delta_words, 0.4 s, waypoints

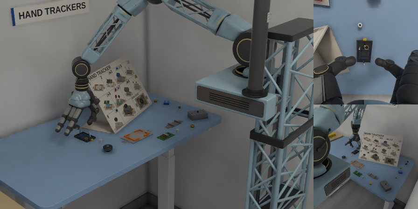R -337 877 1908, -2 100 -4, -64 -4 -77, 51, tips 0 -38 160, 30 123 158, 0 36 163, -30 123 158. Base. Camera 1791, 0 38 93, 100 0 0

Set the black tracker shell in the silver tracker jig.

R right 1 down 54 away 4 tipaway 0 close 1t500500501i500502499m500499500r500502499 B500500500
